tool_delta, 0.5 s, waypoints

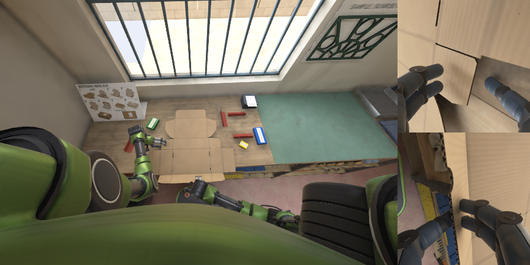R -1 906 132, -3 80 60, -4 -60 80, 0, tips 0 -12 144, 12 2 145, -12 2 145. L -270 908 377, 67 74 3, -74 67 -5, 50, tips 0 34 146, 12 -33 146, -12 -33 146. Base. Camera 948, 0 88 47, 100 0 0

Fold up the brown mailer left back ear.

R499509498506500500500t500522488i500481490m500482490 L499475526500500500500t500501500i500499500m500499500 B500500500
